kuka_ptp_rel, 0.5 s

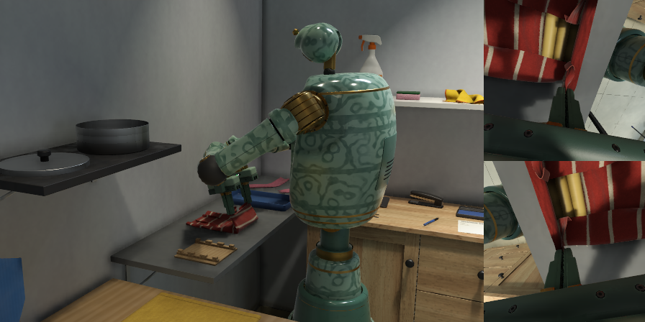R joints 55 21 -73 94 111 -123 20, 367 -78 84, -26 -1 -97, 97 0 -26, 2. L joints 57 21 -76 94 111 -119 19, 365 70 83, -27 -1 -96, -96 0 27, 2. Torso joints 420. Base. Camera -454 1641 652, 43 -88 -21, -90 -44 0

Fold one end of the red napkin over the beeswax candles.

R: PTP_REL {A1 1.05, A2 -10.14, A3 2.84, A4 -28.42, A5 3.34, A6 -2.22, A7 -15.76}
R: GRIP(0.0)
L: PTP_REL {A1 0.65, A2 -10.12, A3 2.25, A4 -28.35, A5 4.65, A6 -2.40, A7 -16.17}
L: GRIP(0.0)
